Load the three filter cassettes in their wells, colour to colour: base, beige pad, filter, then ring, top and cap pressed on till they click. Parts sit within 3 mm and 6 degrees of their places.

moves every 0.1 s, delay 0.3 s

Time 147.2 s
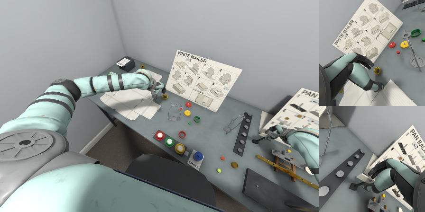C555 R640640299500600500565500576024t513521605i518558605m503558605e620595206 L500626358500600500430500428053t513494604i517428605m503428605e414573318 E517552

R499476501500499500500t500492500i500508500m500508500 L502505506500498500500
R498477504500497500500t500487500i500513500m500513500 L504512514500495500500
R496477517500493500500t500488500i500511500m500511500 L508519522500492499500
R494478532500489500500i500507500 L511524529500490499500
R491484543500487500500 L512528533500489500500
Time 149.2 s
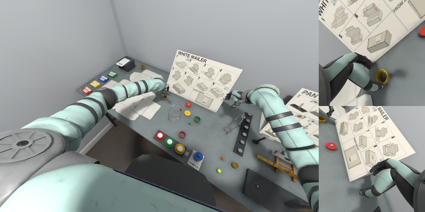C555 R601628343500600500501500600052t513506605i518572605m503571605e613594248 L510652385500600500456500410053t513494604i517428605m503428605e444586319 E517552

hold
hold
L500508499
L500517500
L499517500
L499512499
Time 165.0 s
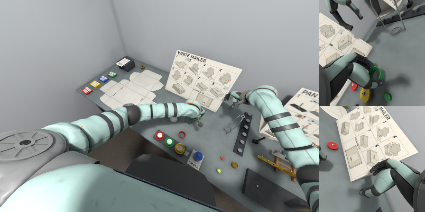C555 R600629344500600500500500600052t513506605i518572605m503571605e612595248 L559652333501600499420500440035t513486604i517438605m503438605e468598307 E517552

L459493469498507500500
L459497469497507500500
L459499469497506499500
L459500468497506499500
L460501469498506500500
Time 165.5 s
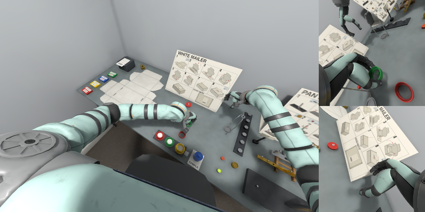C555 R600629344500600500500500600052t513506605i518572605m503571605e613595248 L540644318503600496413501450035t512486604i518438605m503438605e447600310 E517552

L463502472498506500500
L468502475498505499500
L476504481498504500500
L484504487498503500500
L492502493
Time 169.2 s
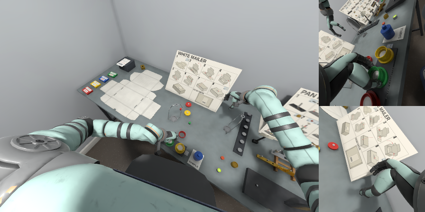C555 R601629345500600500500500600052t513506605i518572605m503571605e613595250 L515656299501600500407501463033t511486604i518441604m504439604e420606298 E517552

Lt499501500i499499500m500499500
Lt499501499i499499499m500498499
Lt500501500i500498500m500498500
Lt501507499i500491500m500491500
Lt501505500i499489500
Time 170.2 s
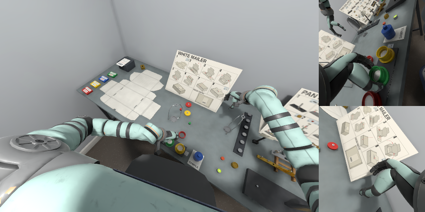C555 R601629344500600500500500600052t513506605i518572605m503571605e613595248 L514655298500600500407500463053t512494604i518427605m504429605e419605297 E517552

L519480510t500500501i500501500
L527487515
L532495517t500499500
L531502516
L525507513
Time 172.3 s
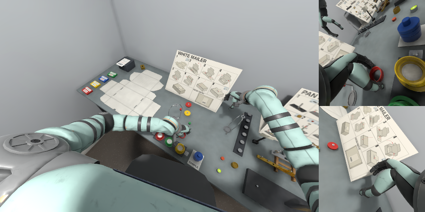C555 R600629344500600500500500600052t513506605i518572605m503571605e613595248 L534660309500600500407500463053t513493604i518428605m504428605e439607302 E517552

Lt500496500i500502500m500503500
Lt500494500i500504500m500505500
Li500504500
Lt500495500i500505500m500505500
Lt500496500i500505500m500505500
Lt500496500i500505500m500505500
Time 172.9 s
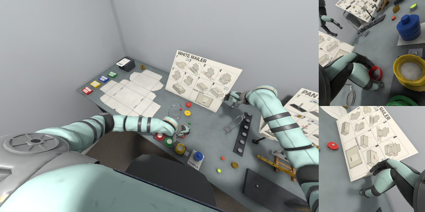C555 R600629344500600500500500600052t513506605i518572605m503571605e613595248 L534661309500600500407500463046t513489604i518431605m504431605e439607302 E517552

Lt500501500i500505500m500505500
Lt500496500i500503500m499500500
Lt501487498i500507498m500502499
Lt501478496i500511498m500504499
Lt502478495i500513497m500506498
Lt502478495i499515497m500508499
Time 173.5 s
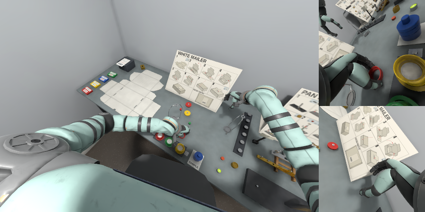C555 R600629344500600500500500600052t513506605i518572605m503571605e613595248 L534661309500600500407500463039t513488604i518436606m504437605e439607302 E517552

Lm500508498
Li499516497
hold
L499497499
L499490499
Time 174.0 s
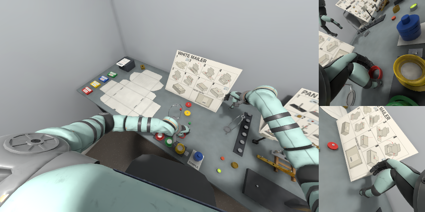C555 R600629344500600500500500600052t513506605i518572605m503571605e613595248 L534661309500600500407500463035t513484604i518436605m503437605e439607302 E517552

L498481500e497492509
L492472500499500499500
L483468499497500499500
L471472499497500499500
L461480498497500499500
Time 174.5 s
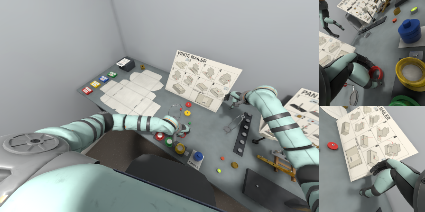C555 R600629344500600500500500600052t513506605i518572605m503571605e613595248 L534657309500600500407500463035t513485604i518437605m503437605e438606304 E517552

L456489498497500499500
L454496498497500499500
L458500498497500499500
L464502498497500500500
L473504498498500500500
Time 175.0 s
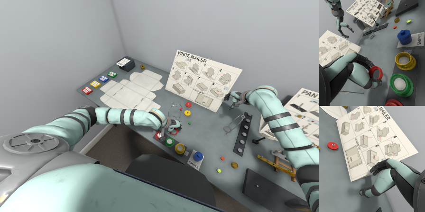C555 R600629344500600500500500600052t513506605i518572605m503571605e613595248 L517645308503600495407501463035t513485604i518437605m503437605e421598306 E517552

L482504499
L491502499
hold
hold
hold
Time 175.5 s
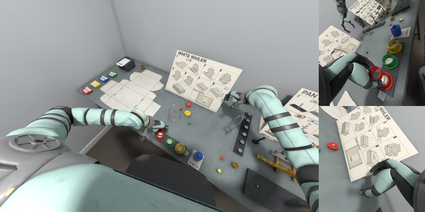C555 R601629344500600500500500600052t513506605i518572605m503571605e613595248 L500646307504600491407500463035t513485604i518437605m503437605e404591301 E517552

hold
L500508499
L501516499
L501515498
L500510499
L500505499
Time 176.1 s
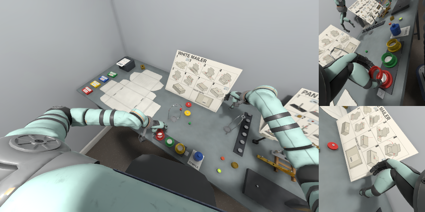C555 R601629344500600500500500600052t513506605i518572605m503571605e613595248 L500648307504600491407500463035t513485604i518437605m503437605e404592300 E517552

L500503499
L499501501
L499500502501500500500
L499500500503500501500
L500501498506500502500
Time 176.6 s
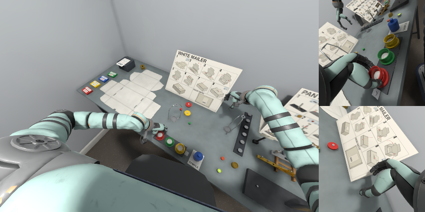C555 R601629344500600500500500600052t513506605i518572605m503571605e613595248 L500654307504600491407500463035t513485604i518437605m503437605e405595298 E517552

L501501497506500502500
L500501498505500502500
hold
L500500499
Lt501478494
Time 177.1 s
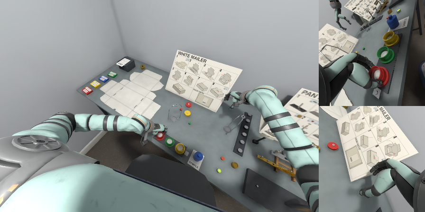C555 R601629344500600500500500600052t513506605i518572605m503571605e613595249 L500655308501600498407501463035t513485604i518437605m503437605e405597297 E517552

hold
Lt501472491i499519495m501508498
L500502499t504457480i499530489m501515496
L500503499t507449469i499537483m501519493
L499504499t507449469
L499506499t508448468i501538483m501521493
L500508499i499538482
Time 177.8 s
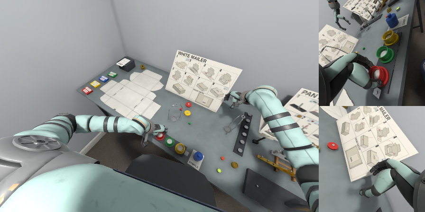C555 R601629344500600500500500600052t513506605i518572605m503571605e613595249 L500655308500600500407500463034t513484604i517437605m504437605e406598296 E517552

L500510499m500521492
L499512499
L499512499
L499512500
hold
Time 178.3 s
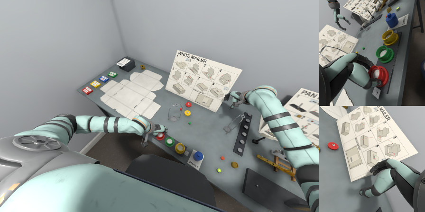C555 R601629344500600500501500600052t513506605i518572605m503571605e613595249 L501656308501600500407501463033t512484604i518438605m504438605e406598296 E517552

hold
L499504499t504468489i499520494m501510497
L499497499t500501500i500501500m500501500
L499496500i500499500m500499500
Lt500501500i500499500m500499500
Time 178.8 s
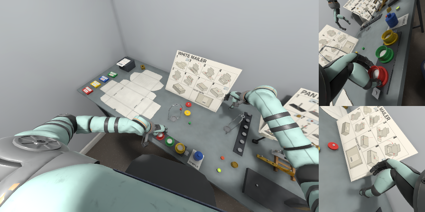C555 R601629345500600500500500600052t513506605i518572605m503571605e613595250 L501656308501600501407501463033t511484604i518438605m503439604e406598297 E517552

Lt500500499i500498500m500498500
Lt500501499i500498500m500498499
Lt500508499i500491500m500491500
Lt501506500m501491500
Lt501503501i499495500m501494501
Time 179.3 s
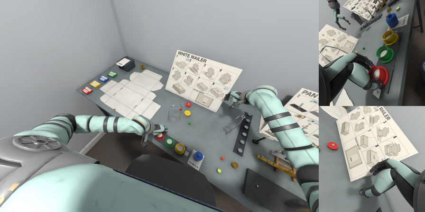C555 R601629344500600500500500600052t513506605i518572605m503571605e613595248 L500655307500600500407500463039t512488604i518435605m502436605e406598296 E517552

R498499500 L500497499t501502501i499497500m501496501
R492502503500498500500 L500489499t500500501i500500501m500499501
R484505506500497500500 L498480500500498500500
R475509510500496500500 L492472505500493500500i500501500m500501500
R467512514500494500500 L485467512500488500500
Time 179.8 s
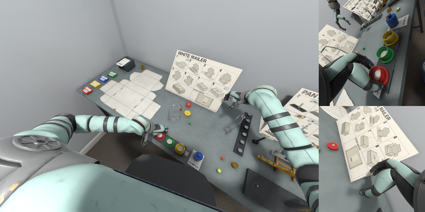C555 R600630344500600500500500600052t513506605i518572605m503571605e613595249 L500654307500600500407500463054t513494604i518427605m503427605e406597296 E517552

R462513517500493500500 L476471520500484500500
R460515517500493500500 L468479527500483500500
R459515517501493500500 L464487530500483500500e476474496
R459515517501493500500 L463492531500483500500
R459515517501492500500 L462496532500483500500
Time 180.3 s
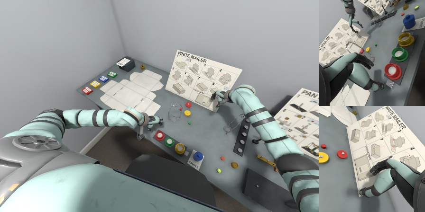C555 R584636352500600500490500599052t513506605i518572605m503571605e605597256 L492640314500600500416500445053t512494605i518428605m503428605e400591297 E517552

R461516517500492500500 L462498532500483501500
R465515515500494500500 L463499532501483501500
R470513512501495500500 L464500531501483500500
R479511509501496500500 L467501528500484500500
R487509505501497500500 L472501524500486501500
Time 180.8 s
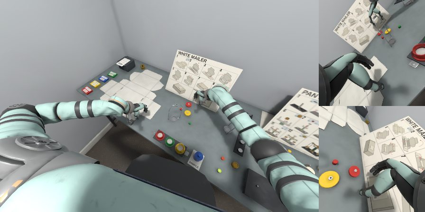C555 R562646362500600499476501597052t513506605i518572605m503571605e590598268 L471637332500600499438500421053t512494605i518428605m503428605e388577293 E517552

R494504501 L479502517501490501500
L486502511501493500500
L494501505
L499500501
R500499499
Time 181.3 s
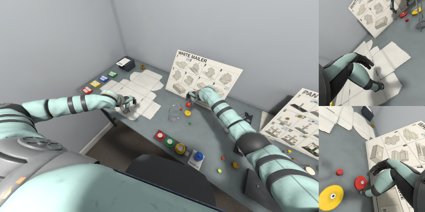C555 R553651366500600500470500596052t513506605i518572605m503571605e581596274 L456639346501600500460500409053t512494605i518428605m503428605e385572290 E517552

hold
hold
hold
hold
R502498498 L501498498
L502497498
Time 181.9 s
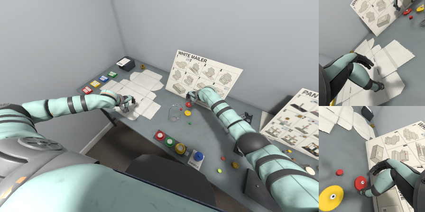C555 R553651366500600501470500596052t513506605i518572605m503571605e581596274 L455639347501600500461500408053t512494605i518428605m503428605e384573289 E517552

hold
hold
hold
R500508499
R500518498
R500518498
